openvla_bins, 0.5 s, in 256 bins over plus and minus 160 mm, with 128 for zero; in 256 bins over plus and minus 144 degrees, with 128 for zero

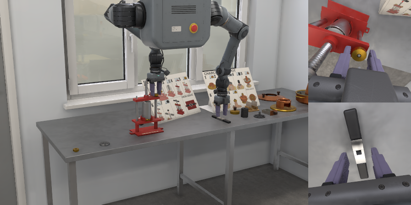R 435 75 2596, 1 97 25, 86 -14 48, 48. L 10 -55 2359, 1 97 25, 80 -16 58, 38. Base. Camera 1529, 0 -97 -25

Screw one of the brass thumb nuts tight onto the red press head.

128 128 128 128 128 128 129 128 129 128 128 74 114 102 128 128 128
